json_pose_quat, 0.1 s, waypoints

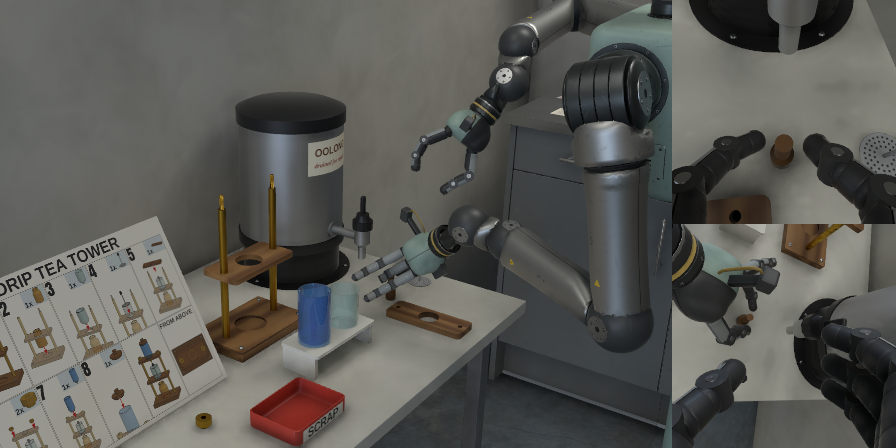R 462 -13 1013, 43 49 -76, 83 13 55, 54, tips 0 -37 145, 23 35 146, 0 35 147, -23 35 147. L 500 63 817, 73 -15 -66, -21 -98 -1, 27, tips 0 23 145, 23 -103 129, 0 -21 147, -23 -96 135. Base. Camera -279 1543 1594, 49 -79 -37, -85 -53 1
{"right": {"position": [0.462, -0.013, 1.013], "rotation": [0.027, 0.564, 0.751, 0.343], "gripper": 0.054, "thumb": [0.000, -0.037, 0.145], "index": [0.023, 0.035, 0.146], "middle": [0.000, 0.035, 0.147], "ring": [-0.023, 0.035, 0.147]}, "left": {"position": [0.500, 0.063, 0.817], "rotation": [0.039, 0.907, -0.096, 0.408], "gripper": 0.027, "thumb": [0.000, 0.023, 0.145], "index": [0.023, -0.103, 0.129], "middle": [0.000, -0.021, 0.147], "ring": [-0.023, -0.096, 0.135]}, "base": [0.000, 0.000, 0.000]}

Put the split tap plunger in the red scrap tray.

{"right": {"position": [0.463, -0.013, 1.013], "rotation": [0.027, 0.564, 0.751, 0.342], "thumb": [0.000, -0.038, 0.144], "index": [0.023, 0.036, 0.146]}, "left": {"position": [0.501, 0.062, 0.816], "gripper": 0.022, "thumb": [0.000, 0.020, 0.145], "middle": [0.000, -0.017, 0.147], "ring": [-0.023, -0.103, 0.129]}}
